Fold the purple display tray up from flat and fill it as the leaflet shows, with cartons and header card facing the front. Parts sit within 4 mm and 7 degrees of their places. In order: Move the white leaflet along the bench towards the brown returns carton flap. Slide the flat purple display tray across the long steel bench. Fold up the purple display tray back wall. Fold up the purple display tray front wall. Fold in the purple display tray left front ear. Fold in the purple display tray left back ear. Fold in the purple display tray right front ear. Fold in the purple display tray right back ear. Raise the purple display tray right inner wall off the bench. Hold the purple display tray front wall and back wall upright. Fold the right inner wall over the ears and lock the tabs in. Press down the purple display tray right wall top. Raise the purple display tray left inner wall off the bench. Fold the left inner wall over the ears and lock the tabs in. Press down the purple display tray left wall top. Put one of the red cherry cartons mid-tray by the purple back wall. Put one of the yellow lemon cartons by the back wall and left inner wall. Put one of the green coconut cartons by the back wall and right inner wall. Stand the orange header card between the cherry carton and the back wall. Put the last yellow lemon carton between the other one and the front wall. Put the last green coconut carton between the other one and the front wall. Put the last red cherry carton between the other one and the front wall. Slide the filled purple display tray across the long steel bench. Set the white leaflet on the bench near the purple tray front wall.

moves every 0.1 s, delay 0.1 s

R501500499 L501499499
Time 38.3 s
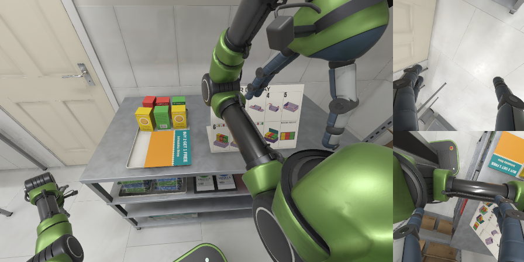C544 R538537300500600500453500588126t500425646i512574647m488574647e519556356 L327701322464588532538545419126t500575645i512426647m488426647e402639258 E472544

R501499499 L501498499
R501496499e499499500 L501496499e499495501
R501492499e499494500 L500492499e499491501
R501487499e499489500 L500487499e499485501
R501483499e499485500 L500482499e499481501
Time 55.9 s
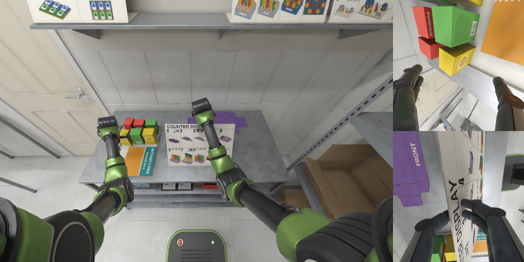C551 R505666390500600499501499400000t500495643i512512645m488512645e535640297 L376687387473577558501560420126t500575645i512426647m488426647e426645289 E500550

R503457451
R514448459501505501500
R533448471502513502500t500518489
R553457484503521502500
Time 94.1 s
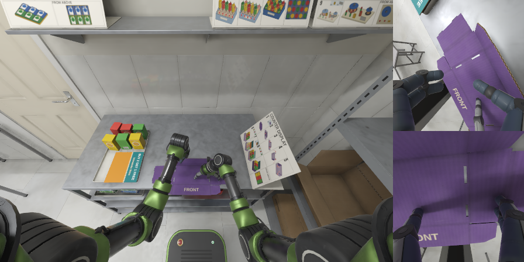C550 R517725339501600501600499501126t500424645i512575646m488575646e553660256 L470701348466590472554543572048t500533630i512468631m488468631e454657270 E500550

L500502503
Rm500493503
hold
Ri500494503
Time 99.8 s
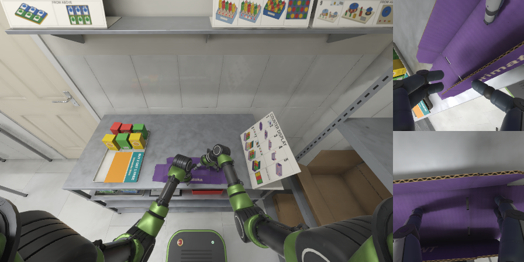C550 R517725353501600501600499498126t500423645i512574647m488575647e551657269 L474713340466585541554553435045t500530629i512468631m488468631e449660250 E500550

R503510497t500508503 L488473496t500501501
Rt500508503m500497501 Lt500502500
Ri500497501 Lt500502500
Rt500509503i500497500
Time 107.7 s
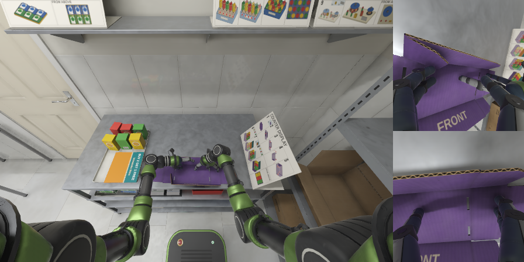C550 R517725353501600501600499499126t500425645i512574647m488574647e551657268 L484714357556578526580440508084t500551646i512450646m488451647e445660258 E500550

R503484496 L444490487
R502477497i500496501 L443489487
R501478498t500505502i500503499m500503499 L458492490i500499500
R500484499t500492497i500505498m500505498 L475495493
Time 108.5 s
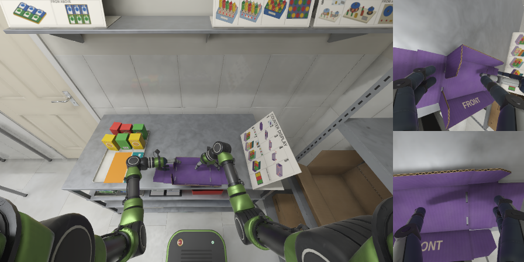C551 R518718351503600500600497500126t500426646i512573647m488574647e551658267 L463710352557578526579440508084t500551646i512450647m488450647e442660255 E500550

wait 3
L501499498
hold
L500499498
L500500498
hold
hold
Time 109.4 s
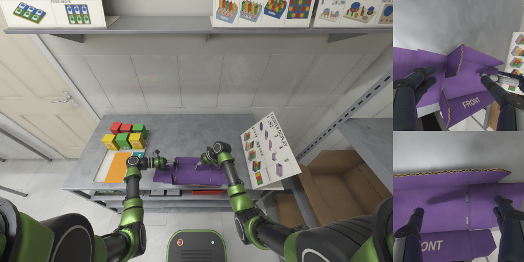C551 R518718351503600500600497500126t500425646i512574647m488574647e551657267 L463710352557578526579440508084t500551646i512450647m488450647e442660255 E500550

hold
R501479499t500504500i500496500m500496500 L503506495496504513500
R502459496501500502500t500512500i500488500m500488500 L506512491491508526500
R508447484502500508500 L508518488487511538500
R516451467502501515500t500510499i500490499m500489499 L508520488485512543500
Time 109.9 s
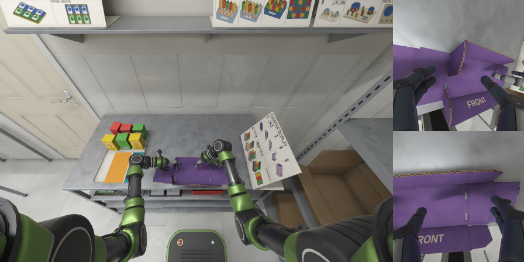C551 R518710351502600500600498500116t500433646i512565647m488565647e552658266 L464713350545587519588453507084t500551646i512450647m488450647e443660254 E500550

R525466450503501523500t500510499i500490499m500489499 L507518489487511540500
R531481439504501529500t500510500i500489500m500489500 L506514491489509534500
R533493432505501533500t500504500i500495500m500495500 L503508493493506522500
R531500431506502534500t500505500i500496500m500496500
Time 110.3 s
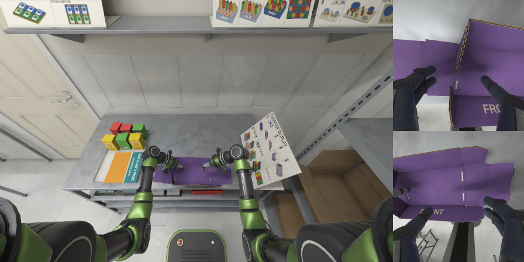C551 R525700336478598504598522499091t500445646i512553647m488552646e556660251 L465719346507600502600493499084t500551646i512450647m488450647e445659258 E500550

R526513436506502531500t500502500 L500501498
R518526446505502527500t500510500i500492500m500492500
R509536463503501518500t500502500i500498500m500498500
R501537480i500501500m500501500
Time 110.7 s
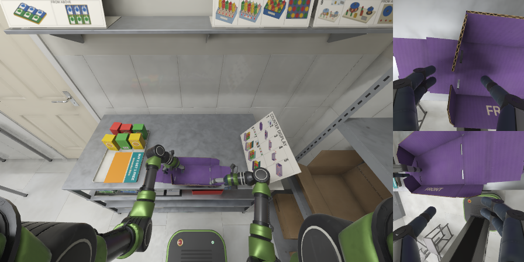C550 R532704318448585510585553500080t500451646i512548647m488547646e553660231 L465720346500600500600500498084t500551646i512450647m488450647e446659261 E500550

R498528492i500503500
R498517497500500501500
hold
hold
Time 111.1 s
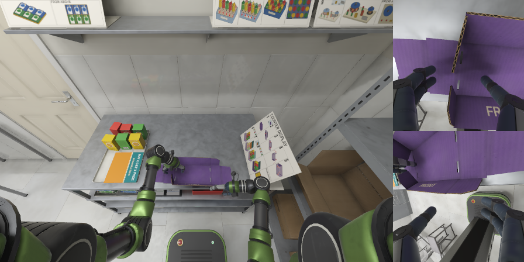C551 R532713314443581511582557500083t500449646i512550647m488550646e551659228 L465720346500600500600500498084t500551646i512450647m488450647e446659260 E500550

hold
hold
hold
R500500500 L500506500
R497502501 L499513500
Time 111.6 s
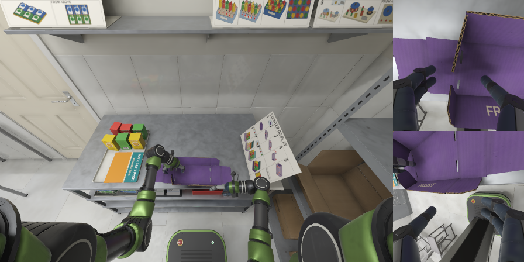C550 R532713314443581511582557500084t500449646i512550647m488550646e551659229 L465720346500600500600500498084t500551646i512450647m488450647e446659260 E500550

R483510508 L499519500
R470518516 L499520500
R473513524 L500515499
R485502529 L500511498500500500500
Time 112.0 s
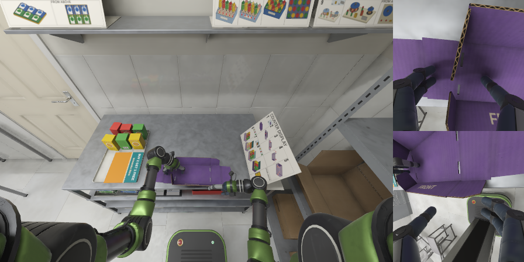C550 R528715317443581511582557500084t500449646i512550647m488550646e552660230 L465724347500600500600500498084t500551646i512450647m488450647e446659261 E500550

R493491534500500500500
R492486537 Li500501500
R483486538
R475487537i500499500
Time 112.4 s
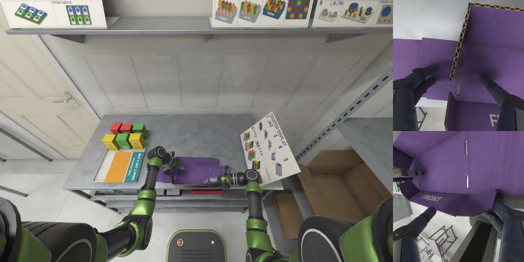C550 R524715327443582510582557500084t500449646i512550647m488550646e555661239 L465724348499600501600501498084t500550645i512449646m488450646e446659262 E500550

R468489533i500499500 Lm500500501
R464493528
R463499514 Lt500501501
R465503501
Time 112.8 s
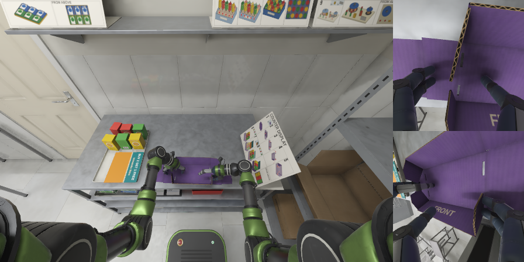C550 R515711337443582510582557500085t500449646i512551647m488551646e556661248 L465724347500600500600500498084t500551645i512449646m488450646e446659262 E500550

R473506491 Li500502501
R481506488m500498501 Lt500502500
R489504491m500497501
R498502495
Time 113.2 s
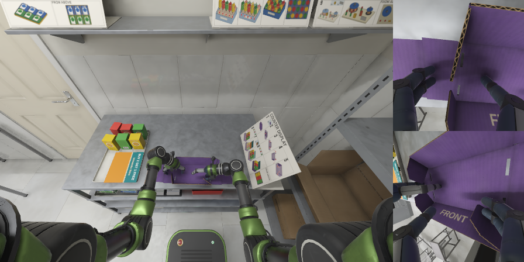C550 R506713337443582510582557500085t500449646i512550647m488552646e556661247 L465724347500600500600500498084t500551646i512450646m488450646e446659262 E500550

R518499505m500497500
R539497511
R557497513
R566500512
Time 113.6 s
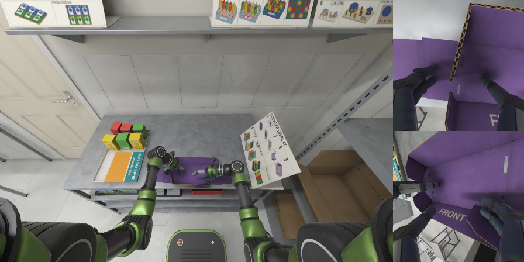C550 R509713337443581510582557500083t500449646i512550647m488549647e556661247 L465724348499600500600501498084t500551645i512450646m488450646e446659262 E500550

R565502520m500501500 Lm500499501
R559503534 Lm500499502
R542503552m500502500
R524504566
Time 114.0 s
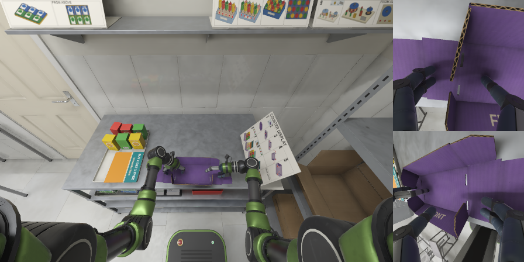C550 R529713343442581511581558500083t500449646i512550647m488549647e558660255 L465724348499600501600501498084t500551645i512450646m488450646e446659262 E500550

R507505573m500501500 Li500502501
R494507572 L499511498
R477509552
R465509527 Lm500499501
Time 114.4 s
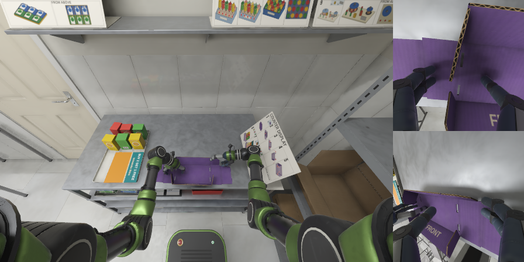C550 R534715364442581510582558500084t500449646i512550647m488550647e563654278 L465724347499600500600501498084t500551645i512450647m488450647e446659262 E500550

R469504500 Lt500502501
R482496482
R490489471
R489486466 Lt500502500
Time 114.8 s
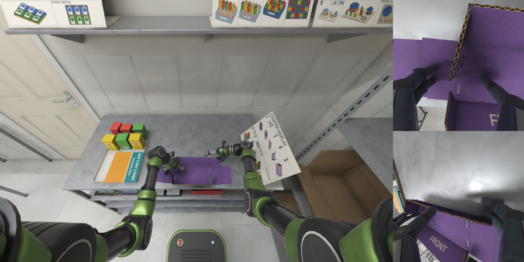C550 R526716369443582510582557500084t500449646i512550647m488550647e561652283 L465724347499600500600501498084t500551646i512450647m488450647e446659262 E500550

R481487466 Li500502500
R473489468 Lm500498500
R465494470 Lt500503500
R461498474
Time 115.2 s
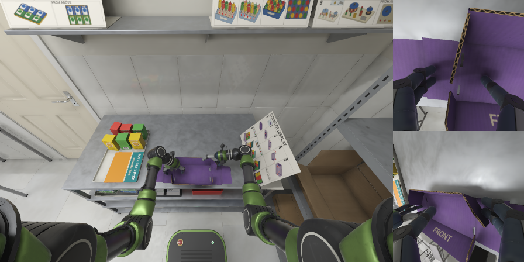C550 R521712359443582511582557500084t500449646i512550647m488551647e558657270 L465724347499600500600501498084t500551646i512450647m488450647e446659262 E500550

R461502486m500498500
R464505499
R472507510
R481507513
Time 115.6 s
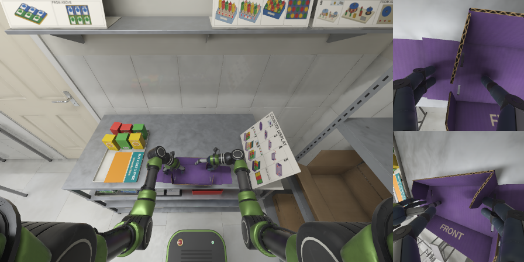C550 R510712353443582510582557500084t500449646i512552646m488550647e556659263 L465724348499600500600501498084t500551646i512450646m488451646e446659263 E500550

R490504511i500498500
R498502504i500497500
R518498496 Lm500497501
R539494488
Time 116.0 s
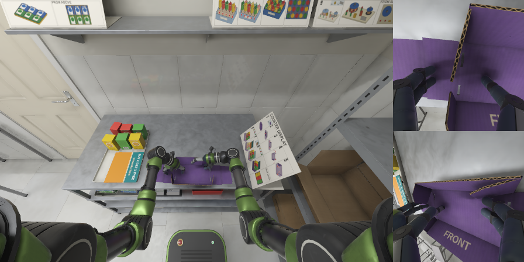C550 R505714356443582510582557500084t500449646i512551646m488550647e555658267 L465724347499600500600501498084t500551646i512450646m488451646e446659262 E500550

R553491484 Lt500502500
R555491484
R541493489i500501500
R524496494
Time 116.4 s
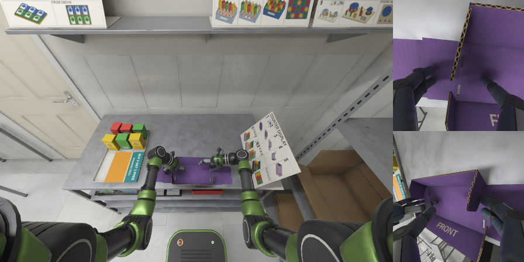C550 R518711352443581511582558500083t500449646i512549646m488550647e557659262 L465724347499600500600501498084t500551645i512450646m488450646e446659262 E500550

R510499498 Lm500497501
hold
hold
hold
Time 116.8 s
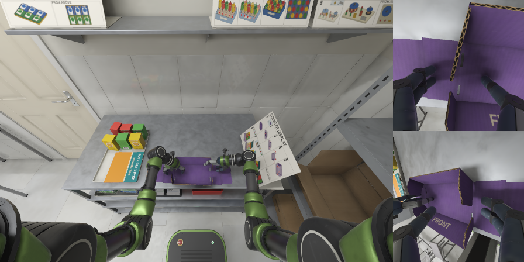C550 R525710350443581510582557500083t500449646i512549646m488550647e558659261 L465724347499600500600501498084t500551645i512450647m488450646e446659262 E500550

hold
Lm500496501
R499500501
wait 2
R507504498499500496500t500507498i500491496m500492497
R515508495498499492500t500511492i500488491m500488492
R524512492497499488500t500512489i500486487m500487488
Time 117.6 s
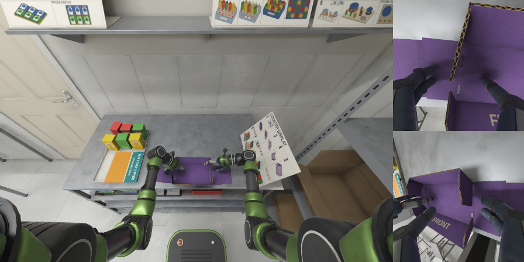C550 R525711351443582510582557500080t500451645i512547646m488548646e558659261 L465724347499600500600501498084t500551645i512450647m488450647e446659262 E500550

R528514491497499486500t500510490i500496496m500493493
R531515491496499486500t500507498i500496499m500496499
R532516491496499486500t500502496i500498495m500498496
R533516492497499488500t500503499i500497499m500497499
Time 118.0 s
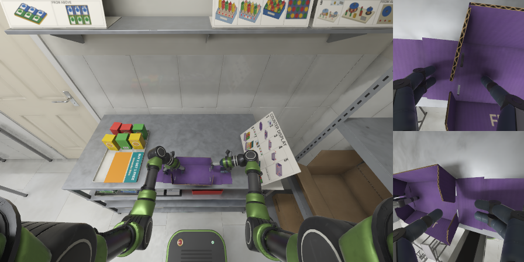C550 R533715348455589507589545500054t500465635i512536637m488535637e559659260 L465724347499600500600501498084t500551645i512450647m488450647e446659262 E500550

R533516494498500491500t500511496i500493499m500492498
R533516496499500494500t500501500i500500499m500501500
R531516498t500505498i500495497m500496498 Lm500495501
R526514499t500495497i500502496m500502496
